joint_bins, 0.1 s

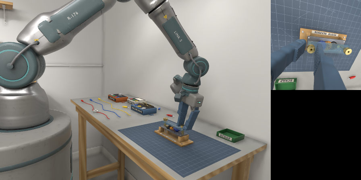R joints 16 43 95 14 45 -22, 595 -121 77, 0 18 -98, 9 98 18, 25. Torso joints 243. Base. Camera 35 -644 344, 52 84 -17, 85 -52 4

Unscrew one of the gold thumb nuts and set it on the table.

127 126 133 128 118 172 72 128 128 128 128
